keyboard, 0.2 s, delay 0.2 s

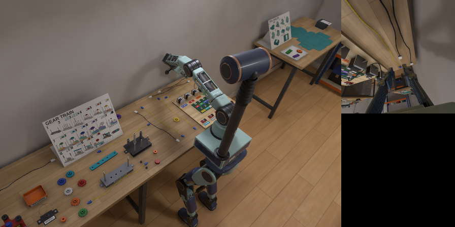R 234 1276 1723, 55 74 38, -58 0 82, 32. Base. Camera 1384, 7 71 70, 100 -9 0

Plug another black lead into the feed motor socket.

> d2 f11 w1
